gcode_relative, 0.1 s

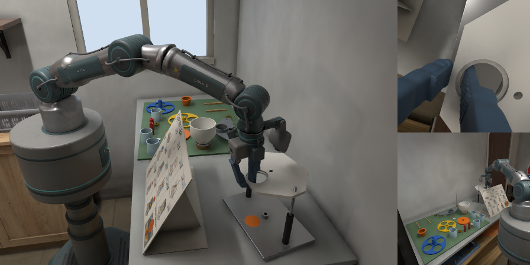R 652 -446 185, 6 -1 -100, 97 24 5, 17. Base. Camera 412 -1104 733, 12 86 -49, 99 -14 -1

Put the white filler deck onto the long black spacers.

G91 G1 X-1.2 Y1.2 Z-9.9 A0.0 B0.0 C0.0 S0.0
